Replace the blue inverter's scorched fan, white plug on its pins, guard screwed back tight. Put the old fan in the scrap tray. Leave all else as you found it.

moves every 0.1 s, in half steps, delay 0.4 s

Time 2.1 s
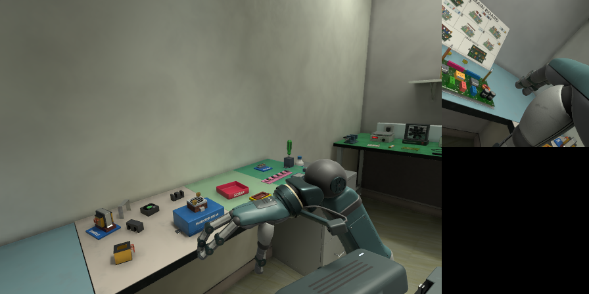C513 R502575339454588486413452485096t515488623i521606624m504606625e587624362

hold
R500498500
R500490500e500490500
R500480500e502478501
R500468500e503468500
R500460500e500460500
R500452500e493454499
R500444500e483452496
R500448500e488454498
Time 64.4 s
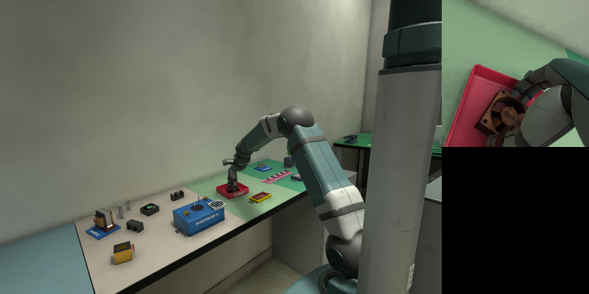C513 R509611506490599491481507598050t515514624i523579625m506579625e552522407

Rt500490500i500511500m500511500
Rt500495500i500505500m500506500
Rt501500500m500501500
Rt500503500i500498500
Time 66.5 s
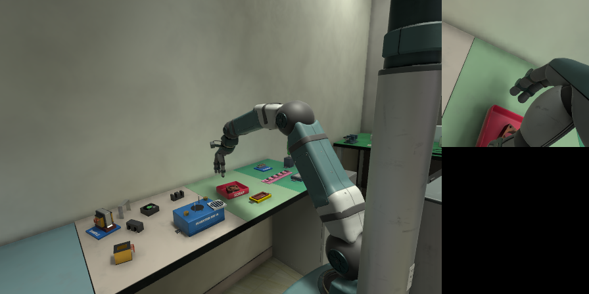C513 R490587498494599490465507594067t515506624i523588626m506588626e548519400

R395500454501476498500
R396502456501476498500
R396502456501478498500i500499500
R396500456501478498500
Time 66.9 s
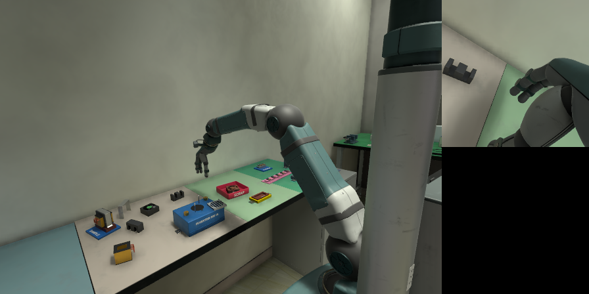C513 R469585489497600490450507586067t515506624i523588626m506588626e540522400

R396504456501478498500
R401514457501480498500
R407524459503480500500
R419536464503482500500
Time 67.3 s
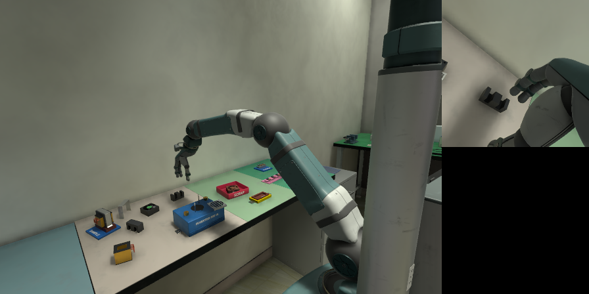C513 R449585480501600491437507577066t515506624i523588626m506588626e530528401

R432546469501486498500
R445552475500490500500
R457550480502492501500
R466542485502494501500
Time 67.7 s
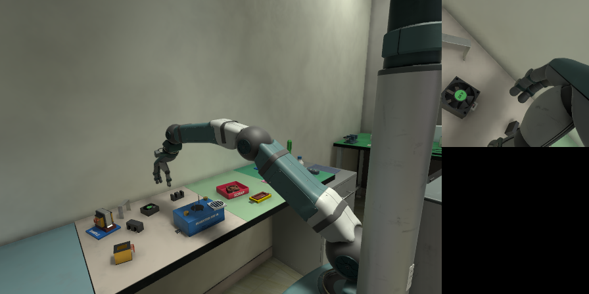C513 R430590473504600493427507568066t515506624i523587626m506588626e519537402

R475536490500496500500
R481526492500496500500
R485518493
hold
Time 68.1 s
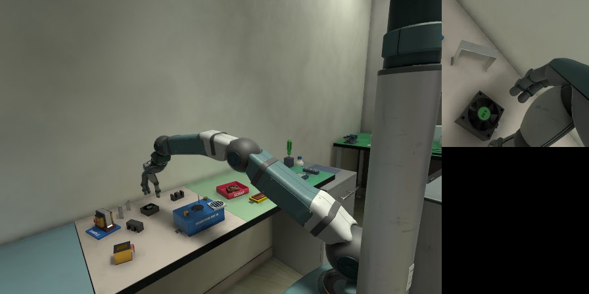C513 R421600468504600494423507563066t515506624i523587626m506588626e513544402

hold
hold
hold
hold
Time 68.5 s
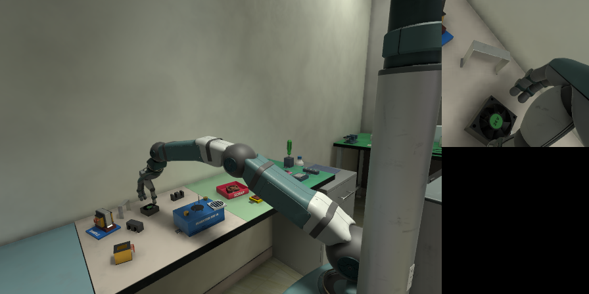C513 R417604467505600494421507561066t515506624i523587626m506588626e511547402

R500514500t500502500m500499500
R501526498t500509500i500497500m500496499
R501536498t500504500i500499500m500498500
R500532500t501511500i500495500m500494500
R500528500t500497500i501500500m501500500
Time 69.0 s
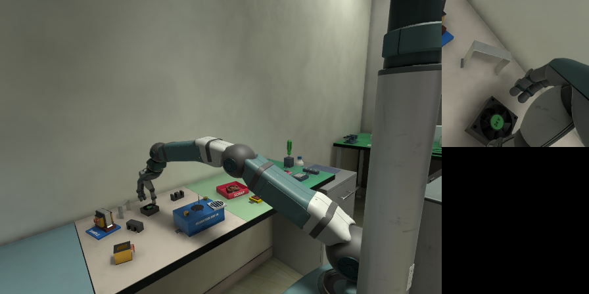C513 R417605467504600494421507562066t515506624i523587626m506588626e511547402

R500520500t500496500m500501500
R503514500t500494500i500502500
hold
hold
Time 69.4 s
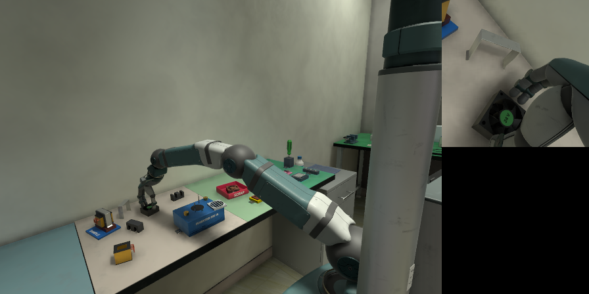C513 R417611467504600494421507562055t515514624i524584626m506583625e511548403

R500498500
Rt500505500i500496500m500495500
hold
Rt500505500i500496500m500495500
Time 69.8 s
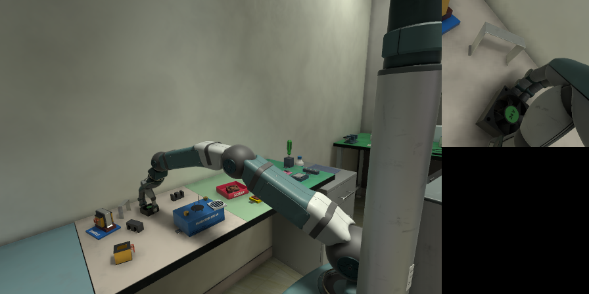C513 R418613467505600494422507562062t515508624i524586626m506585625e511548403

Rt500504500i500496500m500495500
Rt500499500i500496500m501500500
Ri500495500
Rt500504500i500499500m500498500
Rt500509499i500499499m500496499
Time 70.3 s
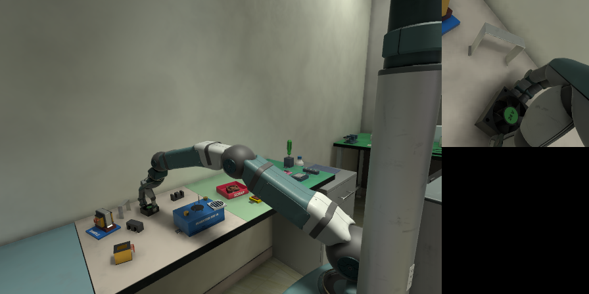C513 R418613467505600494422507562055t515512624i524582626m506581625e511548403

hold
Ri500497499m500496499
hold
R500500500497508503500
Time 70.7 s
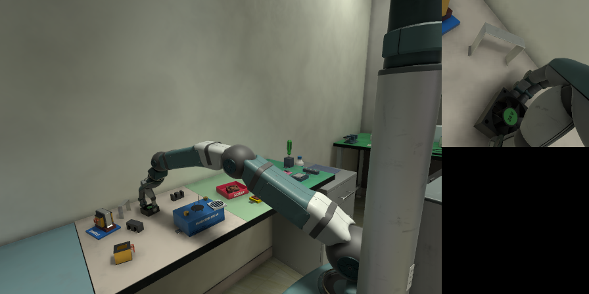C513 R418613467505600494422507562054t515511625i524580626m507580625e511548403

R502500501492518506500
R503502503487528513500
R505502504484536516500
R506502502482542522500
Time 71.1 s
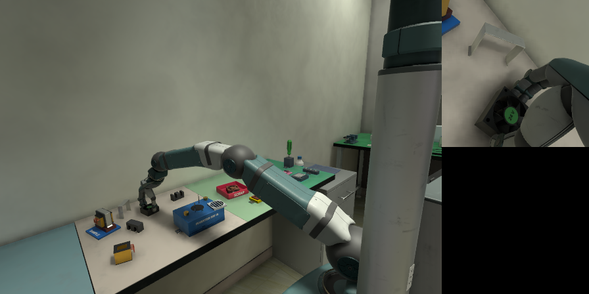C513 R418613467504600494422507562053t515513624i524581625m507581625e511547403

R507502504481544526500
R509502502481546529500
R509504502483544530500
R508504499486540533500
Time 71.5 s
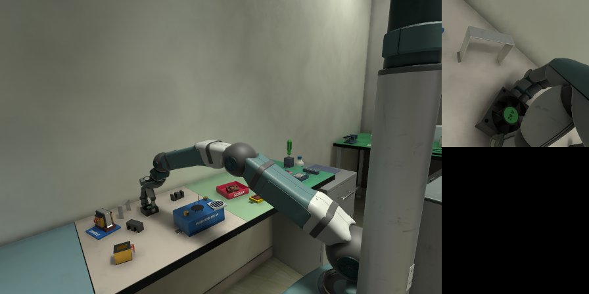C513 R418613467493599485436507576053t515513624i524580625m507580625e513544402

R507506498489534532500
R507506498491528529500
R506506499491524526500
R504506498494520523500t502507500i499497500
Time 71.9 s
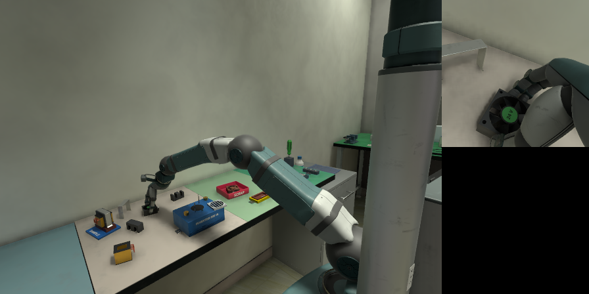C513 R418613467467592480462507592053t515512624i524580625m507580625e517538400

R504506498495516522500
R503506497496512515500
R501506498497508510500
R498504499498504506500
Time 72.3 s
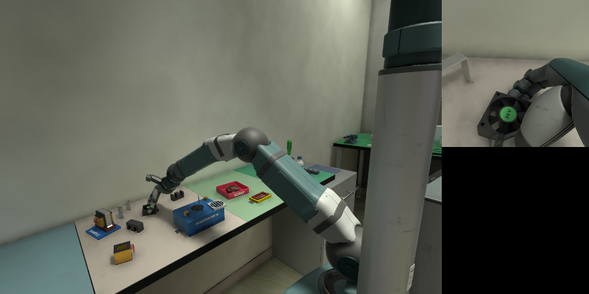C513 R419613467445582483479506598053t515512624i524580625m507581625e520534398

R498504499
hold
hold
Rt500504500i500499500m500498500
